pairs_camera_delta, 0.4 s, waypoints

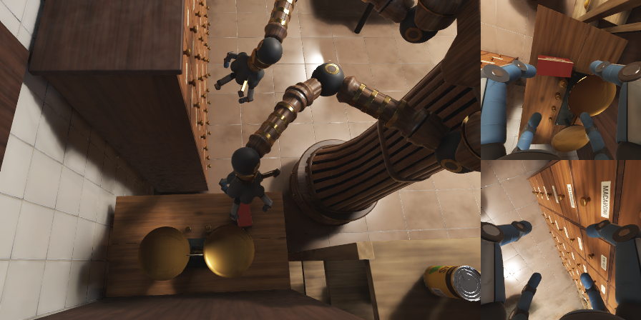R -26 -318 1172, -42 10 90, -39 -92 -8, 132, tips 0 -80 179, 72 0 179, 0 72 179, -72 0 179. L 17 144 1065, 1 50 87, 89 39 -23, 131, tips 0 80 179, 71 0 179, 0 -71 179, -71 0 179. Camera 1313, 4 -34 -94

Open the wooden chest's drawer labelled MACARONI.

R: position x=-21 y=+35 z=+26 rotation rx=+8.9 ry=-12.9 rz=-5.9 grip=-32 thumb thumb_x=+0 thumb_y=+16 thumb_z=+0 index index_x=-19 index_y=+0 index_z=+0 middle middle_x=+0 middle_y=-19 middle_z=+0 ring ring_x=+19 ring_y=+0 ring_z=+0 | L: position x=-7 y=+1 z=+74 rotation rx=-5.0 ry=+4.3 rz=+6.3 grip=-13 thumb thumb_x=+0 thumb_y=-7 thumb_z=+0 index index_x=-5 index_y=+0 index_z=+0 middle middle_x=+0 middle_y=+5 middle_z=+0 ring ring_x=+5 ring_y=+0 ring_z=+0
